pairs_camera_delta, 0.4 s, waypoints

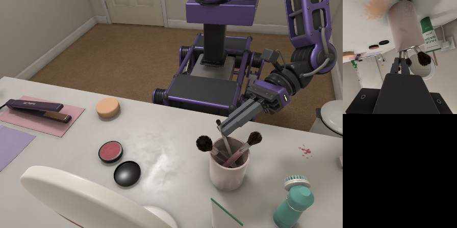R 117 32 475, -78 62 -1, 29 36 -89, 7. Camera 512, -11 -68 -72

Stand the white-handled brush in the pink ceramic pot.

position x=+3 y=+7 z=+4 rotation rx=+0.1 ry=+0.0 rz=+0.0 grip=+15
